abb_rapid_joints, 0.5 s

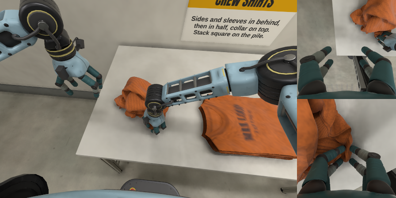R joints 94 8 -122 97 -90 58 43, 387 10 818, 0 0 -100, -71 -70 0, 9, tips 19 -10 130, 19 15 131, -19 14 131, -19 -17 131. L joints 86 66 -70 123 -82 104 -32, 390 244 1051, 0 0 -100, 0 -100 0, 70, tips 19 43 131, 19 -43 131, -19 -43 131, -19 43 131. Torso joints 705. Base. Head 6 54. Camera 126 9 1395, 58 6 -81, 10 -100 0
T_ROB_R: MoveAbsJ [93.9,7.8,-121.8,96.7,-89.8,58.4,43.4], vmax, fine, tool0;
T_ROB_R: g_MoveTo 8.8;
T_ROB_R: Set_thumb [18.6,-10.1,130.5];
T_ROB_R: Set_index [18.6,14.8,130.9];
T_ROB_R: Set_middle [-18.6,14.1,130.8];
T_ROB_R: Set_ring [-18.6,-16.8,130.7];
T_ROB_L: MoveAbsJ [86.1,65.9,-70.3,122.9,-82.5,104.4,-32.4], vmax, fine, tool0;
T_ROB_L: g_MoveTo 69.7;
T_ROB_L: Set_thumb [18.6,43.0,131.4];
T_ROB_L: Set_index [18.6,-43.0,131.1];
T_ROB_L: Set_middle [-18.6,-43.0,131.1];
T_ROB_L: Set_ring [-18.6,43.0,131.0];
Set_torso [705.3];
Set_base [0.0,0.0,0.0];
Set_head [5.6,54.4];

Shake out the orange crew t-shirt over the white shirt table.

T_ROB_R: MoveAbsJ [93.6,7.8,-121.8,96.4,-89.6,58.4,43.1], vmax, fine, tool0;
T_ROB_R: g_MoveTo 0.0;
T_ROB_R: Set_thumb [18.7,1.0,129.1];
T_ROB_R: Set_index [18.6,10.4,128.9];
T_ROB_R: Set_middle [-18.6,10.0,128.8];
T_ROB_R: Set_ring [-18.6,-12.5,128.7];
T_ROB_L: g_MoveTo 70.3;
T_ROB_L: Set_thumb [18.6,43.2,131.4];
T_ROB_L: Set_index [18.6,-43.5,131.5];
T_ROB_L: Set_middle [-18.6,-43.5,131.5];
T_ROB_L: Set_ring [-18.6,43.5,131.5];
Set_base [0.0,0.1,0.0];
